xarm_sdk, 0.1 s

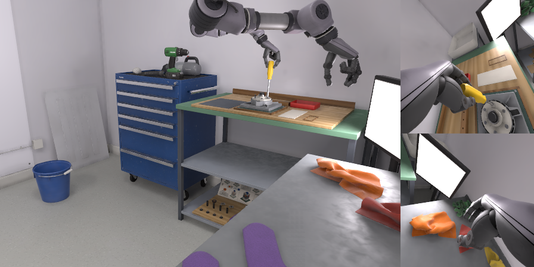R 380 -400 1120, 0 0 -100, 98 -18 0, 41, tips 15 19 124, 23 75 126, 5 75 125, -11 40 66, -27 38 59. L 453 388 1106, -1 5 -100, -94 35 2, 20, tips 15 -29 124, 22 -64 125, 5 -62 125, -12 -43 56, -28 -40 50. Base. Camera -206 -1330 1243, 15 95 -29, 99 -15 1
right.set_servo_cartesian([379.8, -399.9, 1119.7, -179.8, 0.1, 79.9])
right.set_gripper_position(367)
right.move_thumb(14.9, 18.5, 124.5)
right.move_index(23.0, 74.9, 125.7)
right.move_middle(5.0, 75.0, 125.4)
right.move_ring(-11.3, 40.1, 66.0)
right.move_little(-27.0, 37.5, 59.4)
left.set_servo_cartesian([452.9, 387.8, 1106.4, 178.7, 2.7, -110.3])
left.set_gripper_position(173)
left.move_thumb(14.9, -28.6, 124.3)
left.move_index(22.0, -64.2, 125.4)
left.move_middle(5.0, -62.0, 125.0)
left.move_ring(-11.8, -42.8, 55.7)
left.move_little(-27.7, -40.1, 50.5)
base.move(0.0, 0.0, 0.0)

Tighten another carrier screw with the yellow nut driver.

right.set_servo_cartesian([380.1, -399.9, 1119.7, -179.9, 0.0, 79.8])
right.set_gripper_position(369)
right.move_thumb(14.5, 18.4, 124.8)
right.move_index(23.3, 75.1, 125.7)
right.move_middle(5.0, 75.7, 125.4)
right.move_ring(-11.4, 40.1, 66.1)
right.move_little(-27.3, 37.4, 59.1)
left.set_servo_cartesian([454.2, 388.1, 1107.7, 179.2, 3.6, -79.9])
left.set_gripper_position(44)
left.move_thumb(20.1, -65.8, 107.6)
left.move_index(20.0, -40.2, 115.7)
left.move_middle(5.0, -49.2, 118.6)
left.move_ring(-11.7, -42.8, 55.6)
left.move_little(-27.5, -40.2, 50.4)
base.move(0.0, 0.1, 0.0)
